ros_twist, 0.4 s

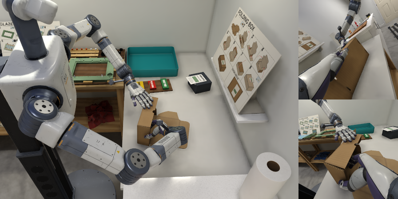R 447 5 880, -68 19 -71, 26 97 1, 50, tips 23 14 125, 24 81 126, 6 79 125, -10 40 66, -21 39 59. L 420 186 888, 19 -39 -90, -37 82 -43, 30, tips 56 -104 74, 25 -144 97, 4 -153 102, -18 -145 98, -40 -123 85. Base. Camera 328 -779 1854, 11 72 -68, 99 -15 1

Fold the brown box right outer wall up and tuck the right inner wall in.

right_twist: {linear: {x: -0.002, y: 0.000, z: -0.001}, angular: {x: 0.00, y: 0.00, z: 0.01}}
right_gripper: {position: 0.035}
right_thumb: {thumb_x: -0.017, thumb_y: 0.000, thumb_z: -0.002}
right_index: {index_x: -0.001, index_y: -0.002, index_z: -0.001}
right_middle: {middle_x: 0.000, middle_y: 0.000, middle_z: 0.000}
right_ring: {ring_x: 0.000, ring_y: 0.000, ring_z: 0.000}
right_little: {little_x: 0.000, little_y: 0.000, little_z: 0.000}
left_twist: {linear: {x: 0.000, y: -0.001, z: -0.001}, angular: {x: 0.00, y: 0.00, z: 0.00}}
left_gripper: {position: 0.015}
left_thumb: {thumb_x: 0.000, thumb_y: 0.000, thumb_z: 0.000}
left_index: {index_x: 0.003, index_y: 0.002, index_z: 0.000}
left_middle: {middle_x: 0.000, middle_y: 0.000, middle_z: 0.000}
left_ring: {ring_x: 0.000, ring_y: 0.000, ring_z: 0.000}
left_little: {little_x: 0.000, little_y: 0.000, little_z: 0.000}
cmd_vel: {linear: {x: 0.000, y: 0.000}, angular: {z: 0.000}}
